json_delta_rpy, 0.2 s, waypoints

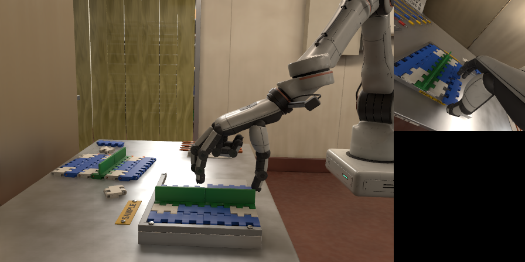R 565 431 58, 14 0 -99, 99 1 14, 105, tips 21 3 177, 34 129 178, 9 129 178, -14 57 94, -31 56 84. Base. Camera 605 1213 315, 4 -98 -19, -100 -5 2

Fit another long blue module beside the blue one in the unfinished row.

{"arm": {"position": {"x": 2.5, "y": -0.5, "z": -0.1}, "rotation": {"roll": 0.1, "pitch": -0.2, "yaw": -0.1}, "grip": 0.76, "thumb": {"thumb_x": 1.0, "thumb_y": 1.0, "thumb_z": 0.0}, "index": {"index_x": 0.0, "index_y": 0.2, "index_z": 0.0}, "middle": {"middle_x": 0.0, "middle_y": 0.2, "middle_z": 0.0}, "ring": {"ring_x": -0.1, "ring_y": 0.1, "ring_z": 0.3}, "little": {"little_x": 0.1, "little_y": 0.1, "little_z": 0.0}}, "base": {"forward": -0.2, "left": 0.1, "turn_left": 0.0}}
